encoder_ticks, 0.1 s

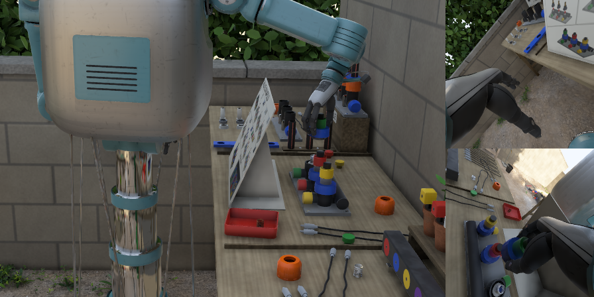R joints -5 71 -9 89 96 -103 -139, 219 -487 191, -1 0 -100, -77 64 1, 51, tips 15 13 124, 22 78 125, 4 78 125. L joints 5 4 -65 101 -28 -84 65, 281 -35 94, 0 0 -100, -100 0 0, 96, tips 15 12 123, 21 -106 124, 4 -106 125. Torso joints 520. Base. Camera -1494 -416 670, 94 11 -31, 13 -99 2
1991,2859,1941,3058,3136,873,470,51,15,13,124,22,78,125,4,78,125,2110,2091,1304,3201,1729,1092,2789,96,15,12,123,21,-106,124,4,-106,125,520,0,0,2048

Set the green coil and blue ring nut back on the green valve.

2183,2788,1799,2985,3048,816,410,36,16,29,122,21,68,124,5,71,124,2110,2092,1305,3203,1730,1092,2788,96,15,12,123,21,-106,124,4,-106,125,520,0,0,2048
